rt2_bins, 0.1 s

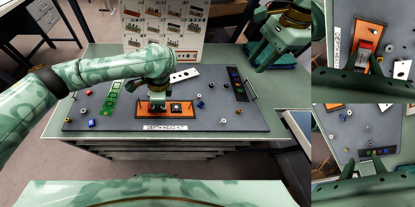R 495 -335 188, 1 1 -100, 100 0 1, 49. L 418 -7 48, 1 0 -100, 100 0 1, 34. Base. Head 0 58. Camera 171 0 453, 53 0 -85, 0 -100 0

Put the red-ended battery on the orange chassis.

0 128 128 128 128 128 128 142 128 129 125 128 128 128 199 128 128 128 128 128
